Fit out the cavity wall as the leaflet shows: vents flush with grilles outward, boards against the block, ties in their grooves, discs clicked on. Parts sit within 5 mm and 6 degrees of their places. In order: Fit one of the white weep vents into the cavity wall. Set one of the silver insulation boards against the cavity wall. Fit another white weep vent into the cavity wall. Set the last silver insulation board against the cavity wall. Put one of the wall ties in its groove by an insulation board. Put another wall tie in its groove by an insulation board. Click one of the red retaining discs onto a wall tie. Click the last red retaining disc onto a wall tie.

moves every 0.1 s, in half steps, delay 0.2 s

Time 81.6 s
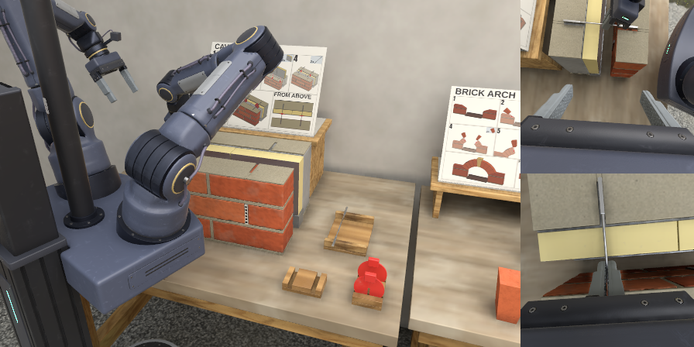C527 R448637567513593535594500465003e499552504 L397599582548586482465501406101e354514523

R500510497e501508504
Re500504503
hold
hold
R500500497500500500515
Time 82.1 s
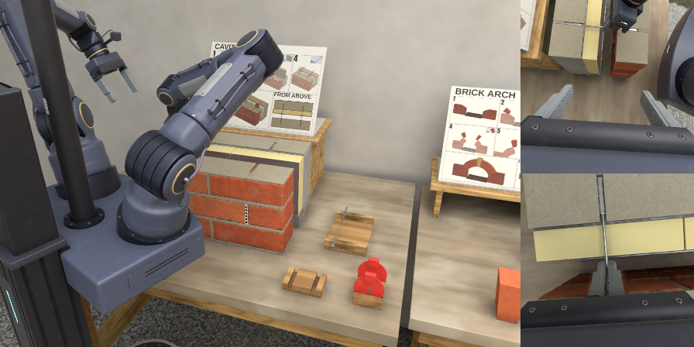C527 R448639567513593535594500465003e499554505 L397599582548586482465501406101e354514523

hold
hold
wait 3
R500496497
R500484497
R503468494
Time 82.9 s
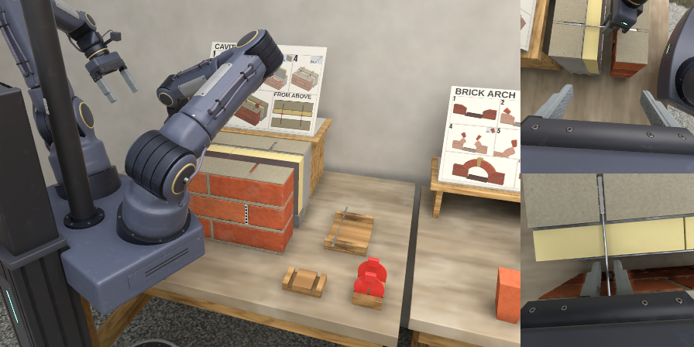C527 R448640567513593535594500465018e499554505 L397599582548586482465501406101e354514523

R510446487
R527434479500500500503
R559452466e539474432
R587480454500500500505e555488419
R603496450e556492406
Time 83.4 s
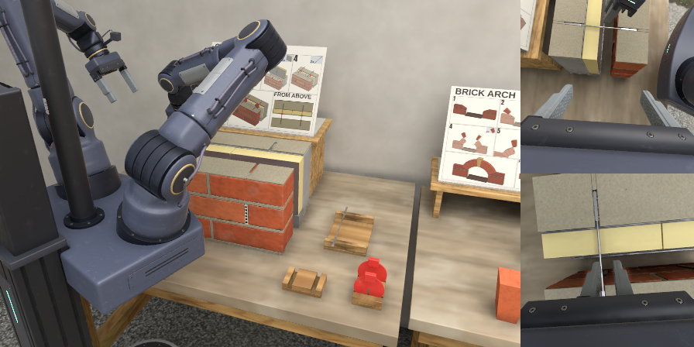C527 R452628565513593535594500465018e500548499 L397599582548586482465501406101e354514523

R606500450500500500503e548492404
R603502450e541494402
R603502450e532496402
R603502450e525498404
R604502451501500499505e518500405
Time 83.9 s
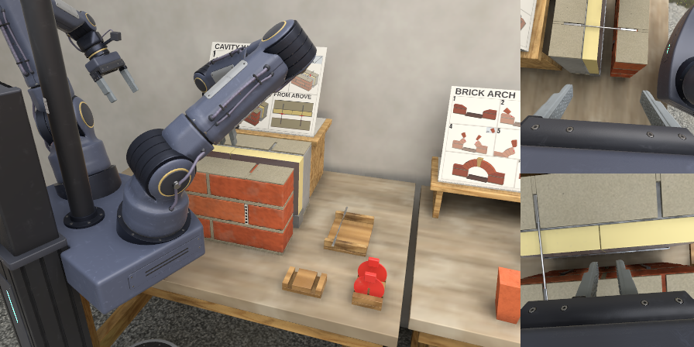C527 R479628552513593535594500465026e513546475 L397599582548586482465501406101e354514523

R603502450e512502408
R602502451e508506415
R604500451e505508421
R603500453500502500504e504512431
R604500451e503516435
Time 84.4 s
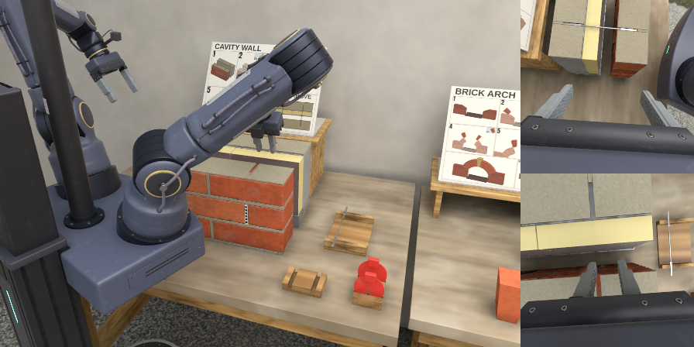C527 R506628539513592536594500465031e518546450 L397599582548586482465501406101e354514523

R602502451e503520441
R603504450e504524448
R602508451499500499504e507530456
R595526453
R583548456497500500500
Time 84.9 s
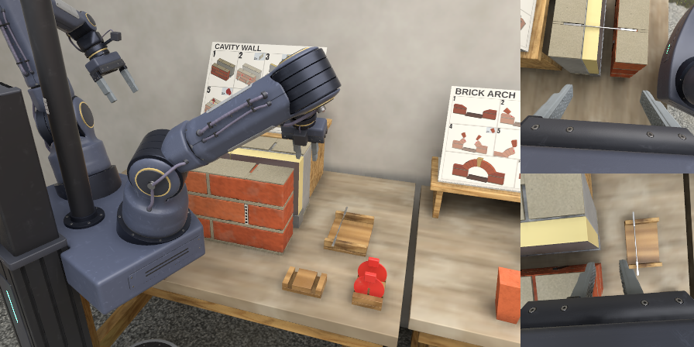C527 R534629527513592536594500465039e519551433 L397599582548586482465501406101e354514523

R565574463
R544594473497500500500e528560494
R523606480496500501500e528560503
R508610486496500501500e527560510
R500604489e523556514
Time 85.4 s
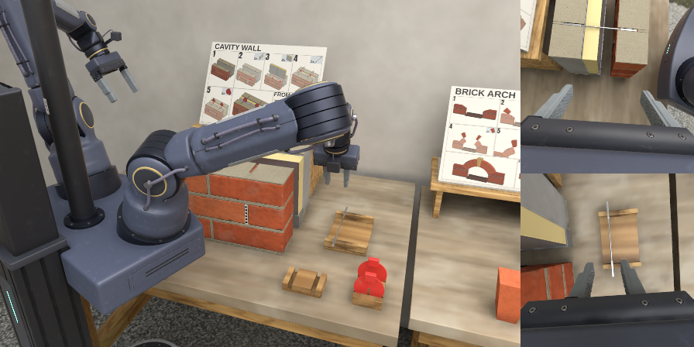C527 R552647518512593534594500465039e524563427 L397598582548586483465501406101e354514523

R499590490497500500500e518550513
R500566492e513538513
R500540494e507522507
R500518497499502499500e504512504
Re503506506
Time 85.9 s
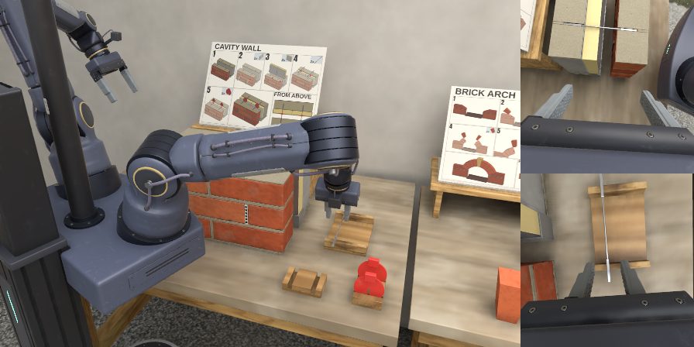C527 R552670515511594531594501465039e529577430 L397599582548586483465501406101e354514523

hold
hold
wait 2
R497498500
R496498501
hold
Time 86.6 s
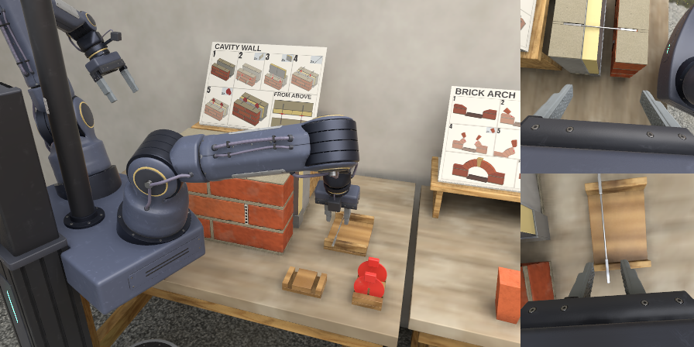C527 R552672515512594531594500465039e530578431 L397599582548586482465501406101e354514523

hold
hold
R501504507
R506514520500500500497
R513528541
R517540554500498500500
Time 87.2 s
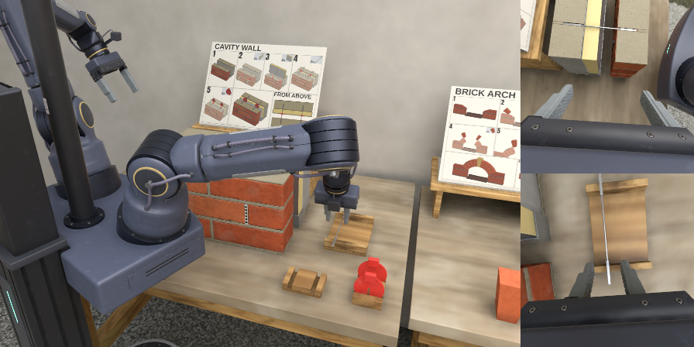C527 R553673517512594531594500465039e530579431 L397599582548586483465501406101e354514523

R517552551
R513556538
R507548521e506542528
R501530510e503530514
R499514501500500500497e501516507
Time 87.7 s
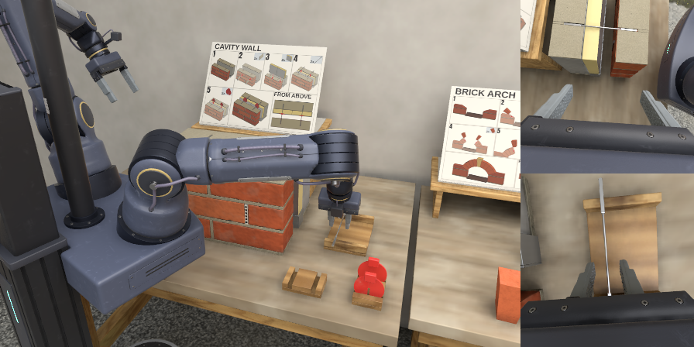C527 R557685528511595531594500466036e533589443 L397599582548586482465501406101e354514523

R500504500500500500497e500506500
R499500499500500500497
R499498499500500500467
hold
hold
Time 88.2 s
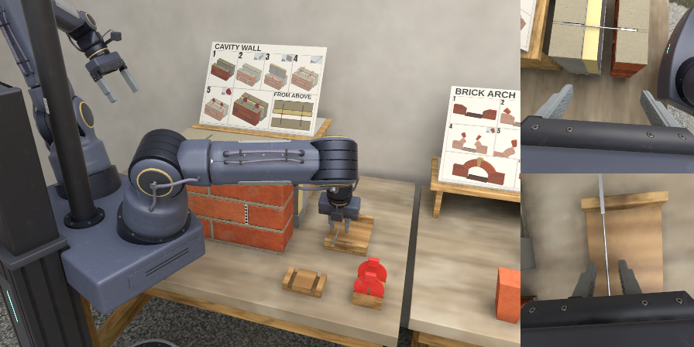C527 R557688529511595531594500466026e534594445 L397599582548586483465501406101e354514523

hold
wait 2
R499486499
R499470499
R499444499
R497420500
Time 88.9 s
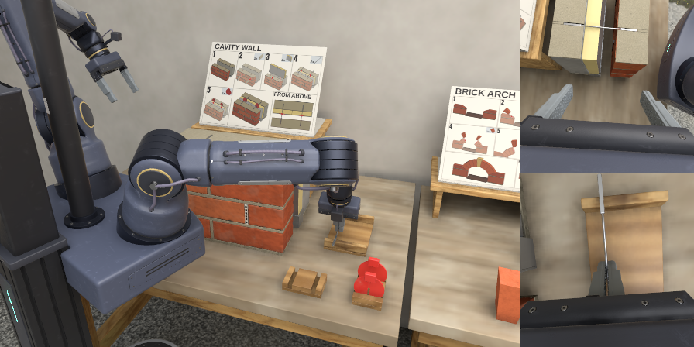C527 R557687529511595531594501466003e534593445 L397599582548586482465501406101e354514523

R492404500e491442483
R487392501e489440483
R486392500e486440483
R484392501e483438486
R483392500e480438489
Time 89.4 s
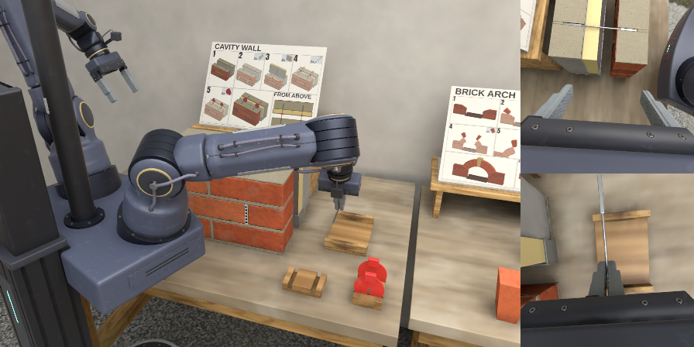C527 R556667529511595531594500466003e532580441 L397599582548586482465501406101e354514523

R479392502e479440490
R465402507e479446496
R448410516e477446503
R425432524e479452513
R410456532e483460523
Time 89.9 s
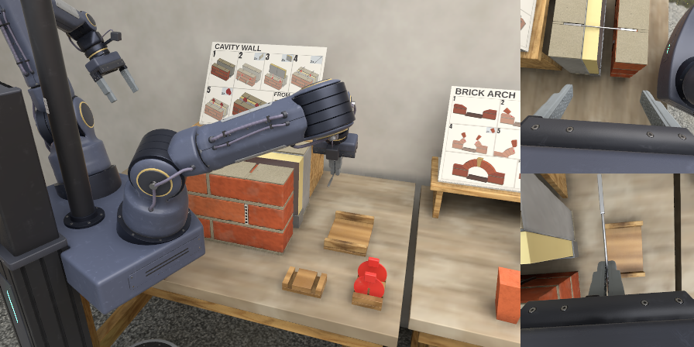C527 R550639530511595531594500466003e527563438 L397599582548586483465501406101e354514523

R400482536e489470534
R397498539500500500500e492478542
R398506537e495486548
R397508536e495488554
R407512532e496492555
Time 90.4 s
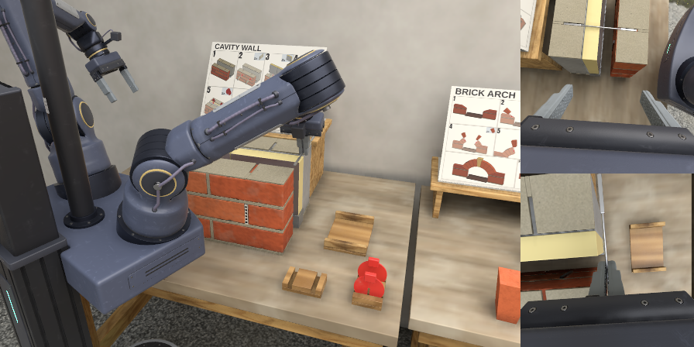C527 R527629538511595530594500465003e522553445 L397599582548586482465501406101e354514523

R418518529e496498555
R441516520e499504541
R463512511
R483504503
R494500500
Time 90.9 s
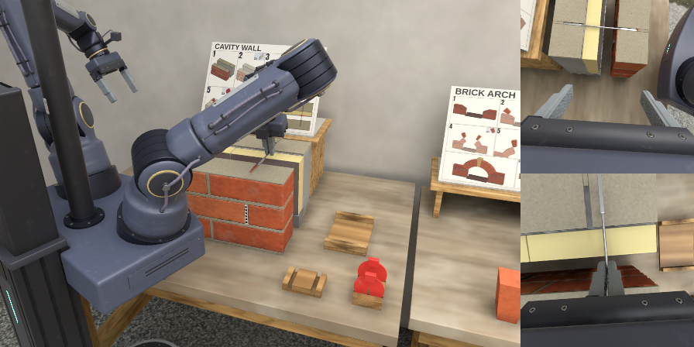C527 R505633546511595530594500465003e521552458 L397599582548586482465501406101e354514523

hold
hold
R494504500
R490510501
R487514501
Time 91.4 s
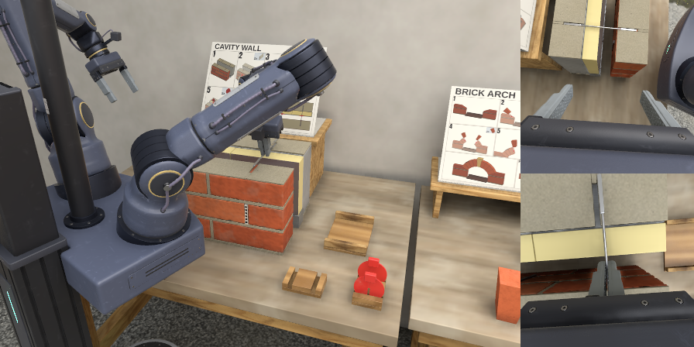C527 R503634547511595530594500465003e521552460 L397599582548586482465501406101e354514523

R489514503500502500500
R493514501
R496512499
R499510499
R500510497
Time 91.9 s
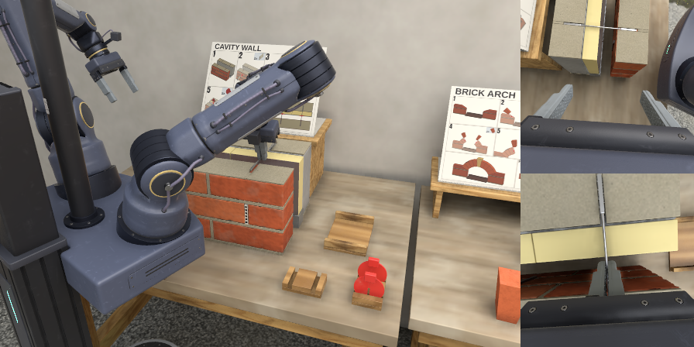C527 R501638548511595530593500465003e521553463 L397599582548586482465501406101e354514523

hold
hold
R499500499
hold
R499500499500500500515
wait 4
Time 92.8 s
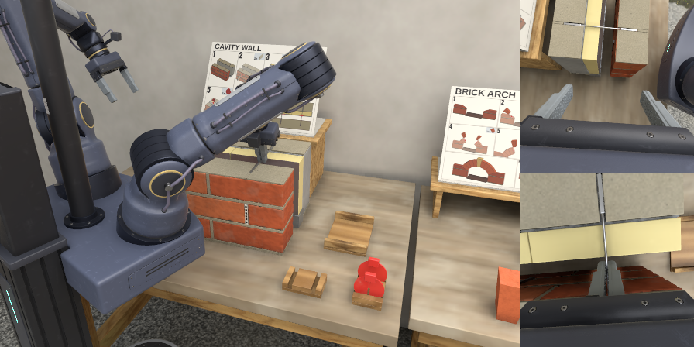C527 R501639548511595530594500465003e522554463 L397599582548586482465501406101e354514523

hold
R499496499
R497486497
R500472494
R504450484
R511436469500500500508e486468449
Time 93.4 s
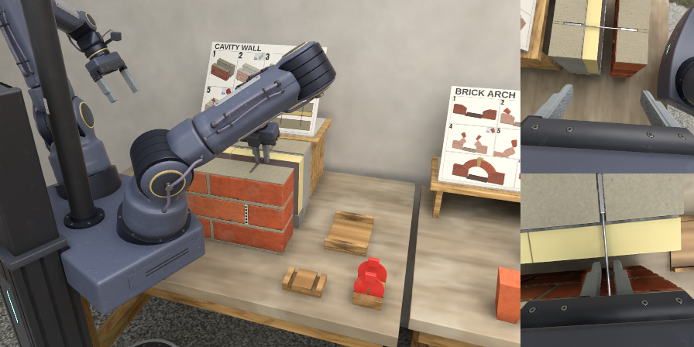C527 R501639548511595530594500465018e522553463 L397599582548586482465501406101e354514523

R527452442e488472424
R545478418500500500515e485478404
R556496404e478480394
R555502405500500500506e474486398
R556504404e468488401
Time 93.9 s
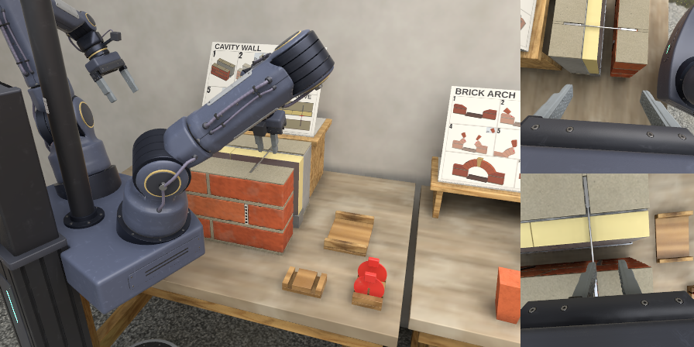C527 R506628537511595530594500465033e518546447 L397599582548586482465501406101e354514523

R556504401500500500506e461490405
R555506402e460494413
R556510404500500500504e460502418
R556518406e467512425
R556526409e473520431
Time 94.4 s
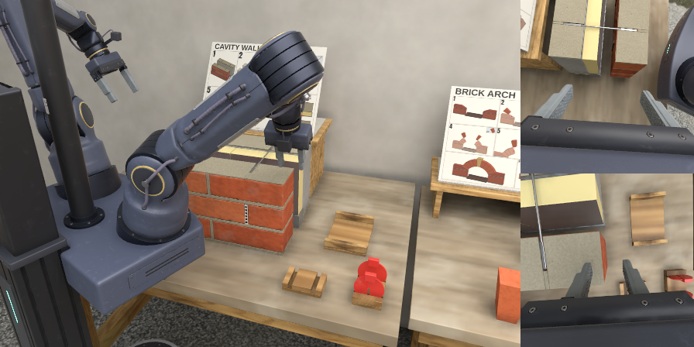C527 R521629512511595531594500465045e509543422 L397599582548586482465501406101e354514523

R558536411501500499500e478530436
R556544418e486538444
R553550421501500499500e493544448
R555554422501500499500e496550451
R553556423503502497500e496554456
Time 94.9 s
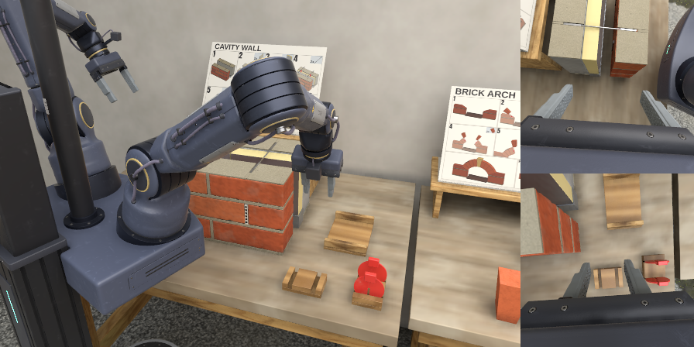C527 R536637488511594532594501465049e502550404 L397599582548586482465501406101e354514523

R553558423e494558458
R553558423501500499500
R553556423501500499500
R549550430
R545546438501500499500 L497500500
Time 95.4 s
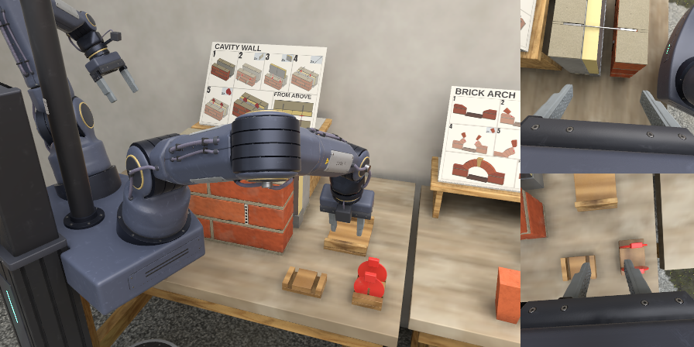C527 R551652468512593534594501465049e501565391 L397599582548586482465501406101e354514523

R531534455501500499500e497546480
R517520472e496528487
R508506489
hold
R500498500
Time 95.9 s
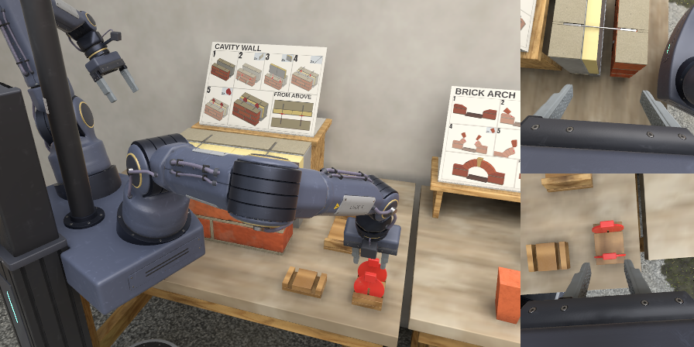C527 R561662454512593535594501465049e500576386 L397598582548586483465501406101e354514523

hold
R499500501
R499508507
R501518513501500499495
R504536518
R506550520
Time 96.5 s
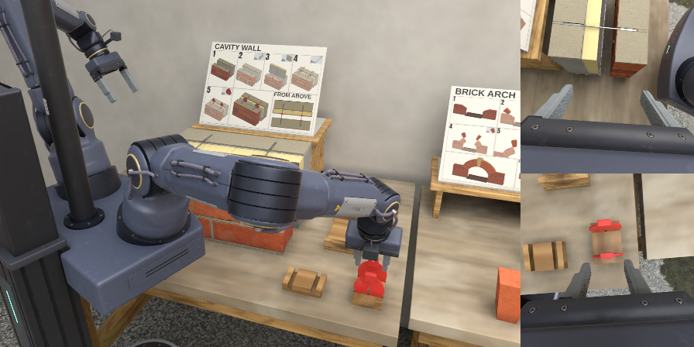C527 R561664454513593535594500465049e500577386 L397599582548586483465501406101e354514523

R504546516
R500532506
R499514499
R499504499
hold
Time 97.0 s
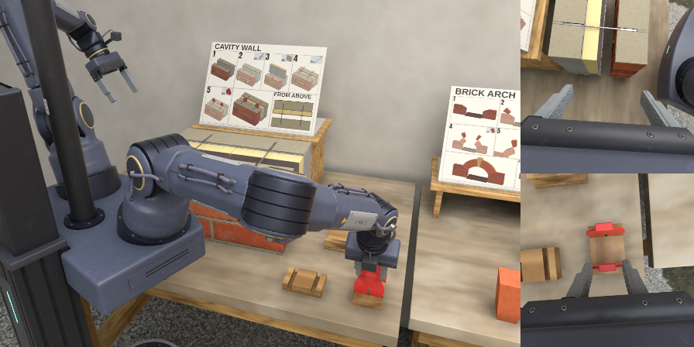C527 R563674458513593536594500465044e505583389 L397599582548586483465501406101e354514523

R497498500500500500468
hold
hold
hold
hold
hold
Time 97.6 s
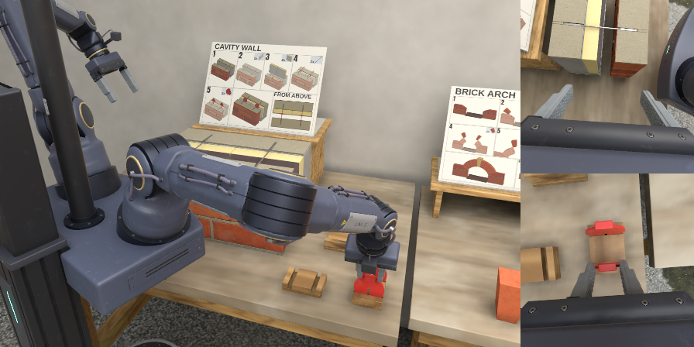C527 R562675458513593536594500465028e505584389 L397599582548586483465501406101e354514523

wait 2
R499486501e497498497
R500472500e493488496
R499456499e492478497
R497440500e487464499
R494418506e483450500
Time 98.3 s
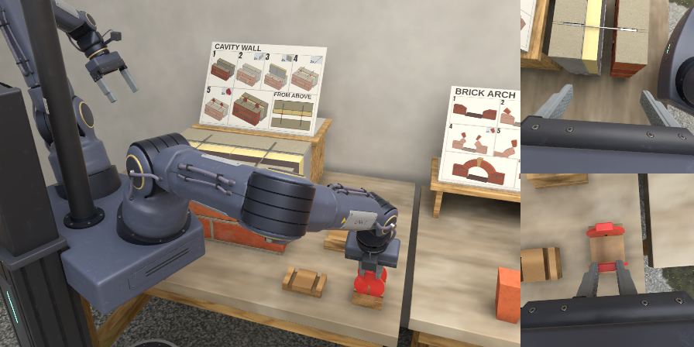C527 R563672458513593536594500465025e505583388 L397598582548586483465501406101e354514523

R489402514e480440503
R475400534e482432510
R456410555e486430520
R449418568e489434526
R447422571e490438527
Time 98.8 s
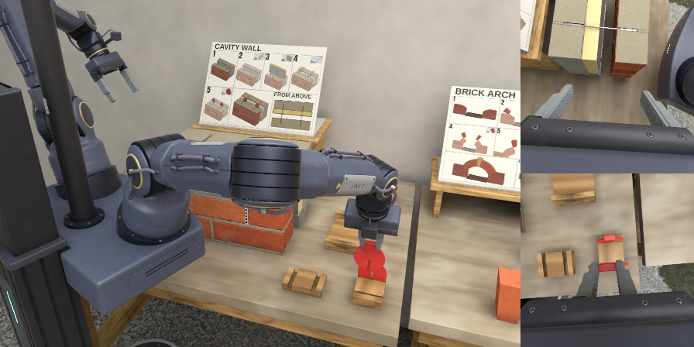C527 R560651461513593535594500465025e500569389 L397598582548586483465501406101e354514523

R447424571e490442530
R445424572e489442531
R447428571501500499500
R442426572
R438436574
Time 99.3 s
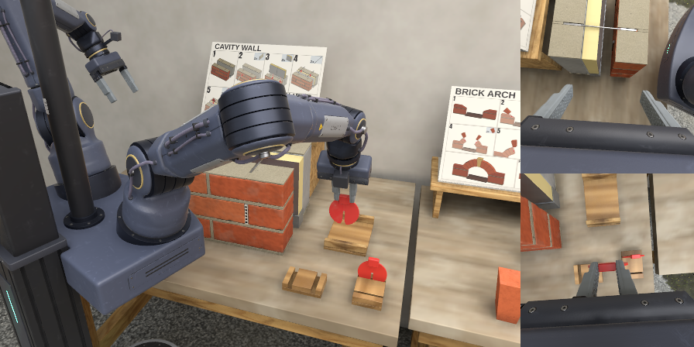C527 R547631479513593535594500465025e498552397 L397599582548586483465501406101e354514523

R431444578
R424460580e496460547
R420472578e499464550
R416486577
R411494578
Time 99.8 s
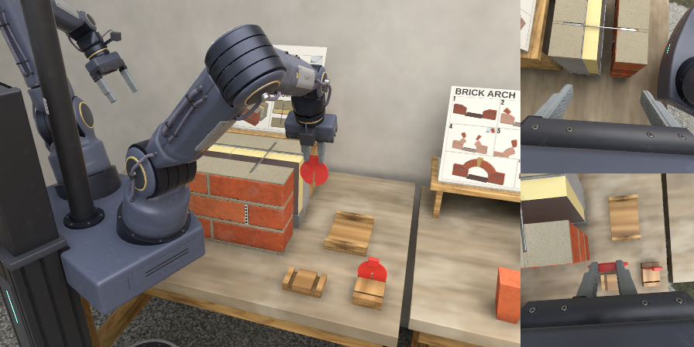C527 R530615499514592535593499464025e494538409 L397599582548586483465501406101e354514523

R411500575
R411502575e522486569
R411504575e537500573
R411504575e543508582
R411502575e541510592
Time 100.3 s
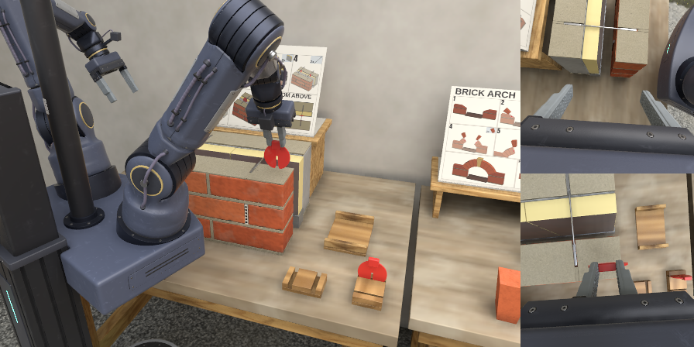C527 R507614520515592535593499464025e496529427 L397599582548586483465501406101e354514523

R411502575e536514600
R408504575e526516610
R410504574503500500500e515518613
R410502574
R408502575
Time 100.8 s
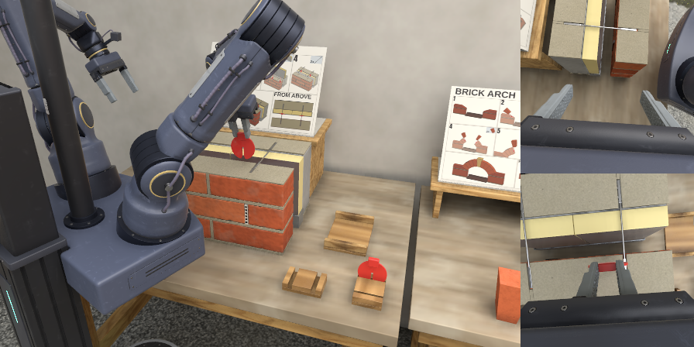C527 R484616540514592535593499464025e505533453 L397599582548586483465501406101e354514523

R411502573
R413502571e472524608
R417502570
R427502560
R446500543
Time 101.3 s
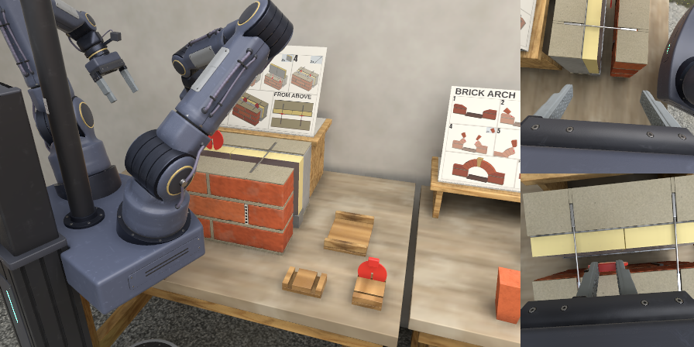C527 R461617560514592536593499464025e501537483 L397599582548586483465501406101e354514523

R466500526
R486500511
hold
hold
hold
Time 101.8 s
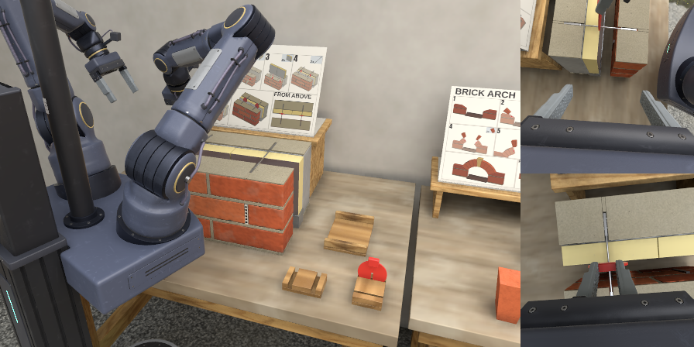C527 R449618571514592536593499464025e494541497 L397599582548586482465501406101e354514523

hold
hold
R500498494
hold
R501498496
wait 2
